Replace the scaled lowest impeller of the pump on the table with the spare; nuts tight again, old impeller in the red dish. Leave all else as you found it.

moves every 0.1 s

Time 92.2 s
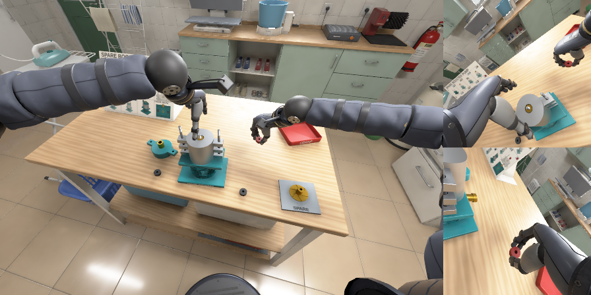C547 R535618368500600500455500589019t515528624i524560625m506563625r490543556l478541551e611552301 L483584351501600500487500401096t515512623i521395624m504394625r487394622l473399604e402540300 E494548

R525540500500540500500e497520502
R519538500500536500500e492521506
R510530499500527499500e488517509
R504520499500519499500e489513508
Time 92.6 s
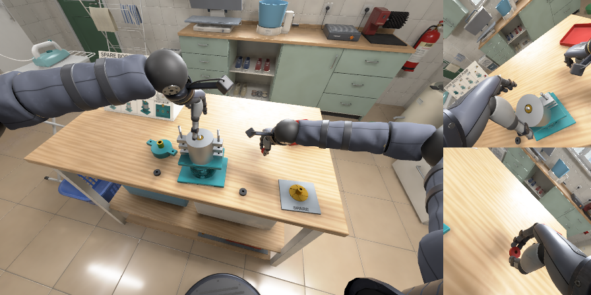C547 R543634368499600500504500600019t515528624i524560625m506563625r490543556l478541551e608560303 L482584351501600499487500401096t515512623i521395624m504394625r487394622l473399604e402540300 E494548

R501510500500510499500e492506506
hold
hold
hold
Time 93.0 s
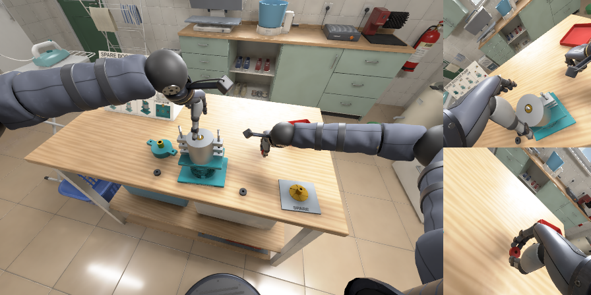C547 R544636368500600500513500599019t515528624i524560625m506563625r490543556l478541551e607561304 L482584351501600500487500401096t515512623i521395624m504394625r487394622l473399604e402540300 E494548

L500500500
hold
R500501500 L500501500
R500507500 L500505500
R500514499 L501511500
R500516500 L500520500
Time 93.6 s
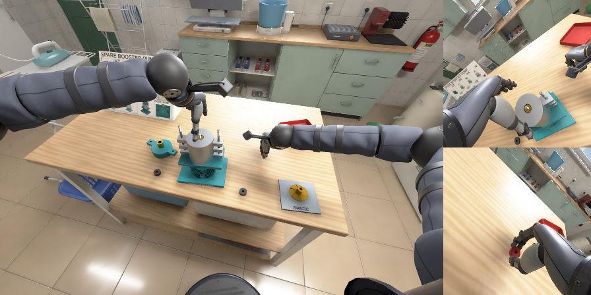C547 R544639368500600500513500599019t515528624i524560625m506563625r490543556l478541551e606563304 L483586351500600500487500401096t515512623i521395624m504394625r487394622l473399604e402541300 E494548

R500513500t501511497i499494498m500496499 L500527500
R500507500t500504499i499498499m500499499 L500528500e499512501
Rt500499500i500501500m500501500 L500526500t500496501i500504501m500504500r500504500l500505502e500509501
R500501499500499500500t500498500i500502500m500502500 L500520499t500495501i500505501m500505500r500505500
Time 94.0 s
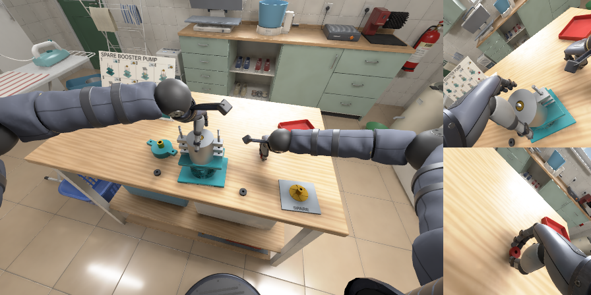C547 R544643368500600500513500599021t514527624i524561625m506564625r490543556l478541551e606565304 L483598351501600499487500401096t515512623i521396625m504395625r487395622l473401605e402547300 E494548

Rt500497500i500503500m500503500 L500513499t500494501i500505500m500505500r500505500l500505503
Rt500496500i500504500m500504500 L500506500t500493500i500500499m500505500r500505500l499506502
Rt501494500i500510500m500507500r500498503l500500503 Lt500494500i500494498m500505500r500505500l499505502
Rt501496500r501497504l500499503 Lt500499500m500505500r500505500
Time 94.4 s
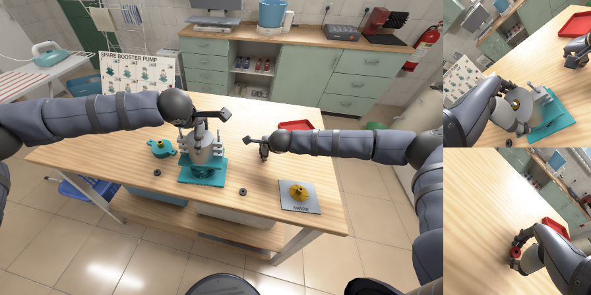C547 R544643368500600500512500599030t514523624i524566625m506569625r490542557l478541551e606565304 L483601351501600500487500401088t515505624i521402626m504401625r487402622l472410609e402549301 E494548

Rr500498506l501498506 Lm500505500r500505500l500506500
Rl501499504 Lm500505500r500505500l500504500
Rr500500502l500500503 Lt500491501i500499500m500501500r501500500l500491497
Rr500500502l500500502 L500500500t500484501i500502500m500502500r500499500
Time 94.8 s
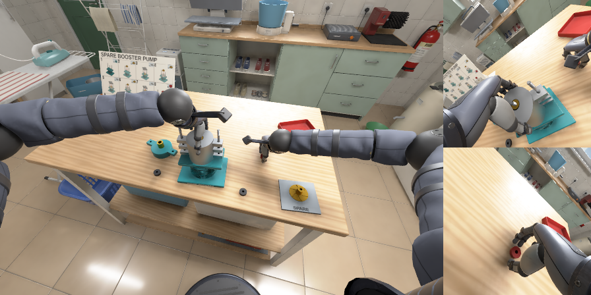C547 R544643368500600500512500599037t515521624i524572625m506573625r490540562l478540557e606565304 L483601351501600499487500401088t515505624i521400626m504404625r487407622l472413609e402549300 E494548

Rr500500502 Lt500479501i500505501m500504500r500498500
Lt500483501m500507500
Rr500500502l501500501 Lt500483500i500505501m500510500r500501500l500501500
Rr500500502 L500499501t500480500i500507502m500512500
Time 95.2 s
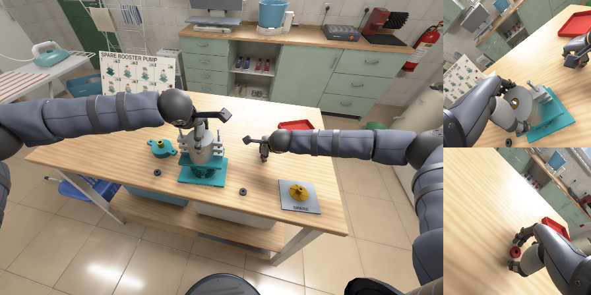C547 R544643368500600500512500599037t515520624i524572625m506573625r490540564l478540558e606565304 L483601351501600499487500401083t515500624i521402626m504402625r487405622l472404607e402549301 E494548

L500492501t501469498i500513502m501514500
Rl500499501 L500483501t501466498i499514502m501514500
L500472501m501514500r500501500
R500498500 L500464501
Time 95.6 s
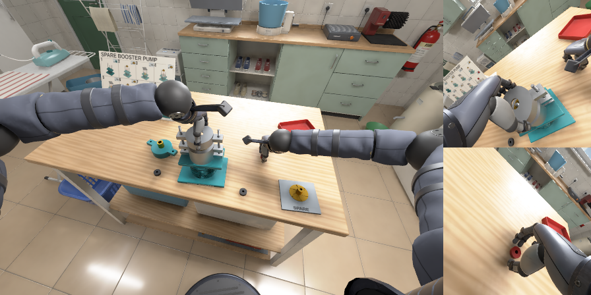C547 R544643368500600500512500599037t515520624i524572625m506573625r490540566l479539560e606565304 L483595351501600499487499401082t516500624i521403627m504403625r487406622l472405607e402546300 E494548

R500492500 L500461501t501466497m500515499
R500482500t500503500i499498500m500498500 L500461501e501478497
R496469502t500506500i499497500m500497500r500500499l500500499 L497464501
R490459505t500502500i500498500m500498500r501500500l501500500e498481504 L492469501r500505500
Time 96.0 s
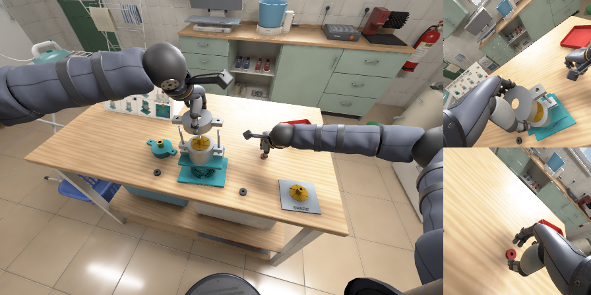C547 R543635368500600500512500599033t515523624i523571625m506571625r490540566l478539560e607562304 L482579351501600500487500401082t516499624i521402626m503402625r487405621l472405607e402538299 E494548

R481454507t500509499i500496500m500496499r500500499l500500499e491480509 L479477504
R473454508t500499500i500501500m500501500r500500501l500500501e485479513 L465485506
R467457508i500501500 L454496508
R463460507500501500500m500502501 L450504509t499467497r501503501
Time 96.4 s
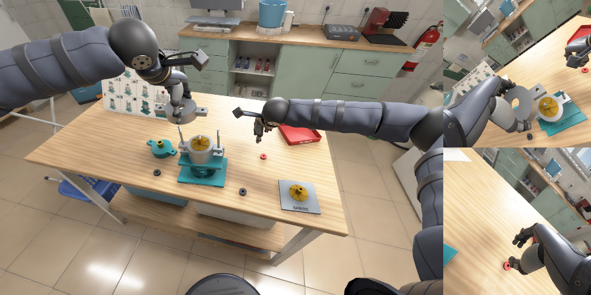C547 R533616372500600500512500599029t515526624i524570625m506570625r490540566l478539560e601553309 L469573354501600500487500401082t516499624i520402626m503402625r487406621l472405607e393537293 E494548

R461462504 L449509509
R460464501l501500500 L451513509
R459466497e467481515 L452517508e475512476
R457468493e466481513 L452519508e478510476
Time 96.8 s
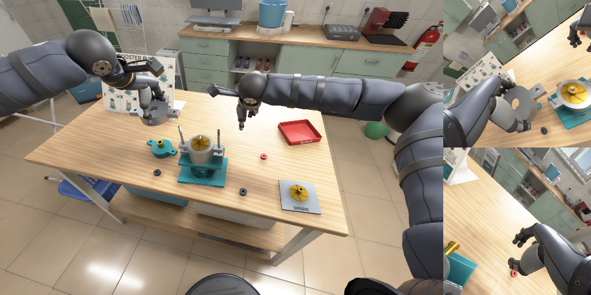C547 R517602373499600500513500599032t515524624i524570625m506571625r490540566l479539560e587546316 L450578357501600499487500401082t516499624i520402626m503402625r487406622l472405607e381543283 E494548

R456470488e465483511 L453521508
R457472483e464484509 L454524508
R458474478e465486507 L456526508
R460478473e467487505 L458529507
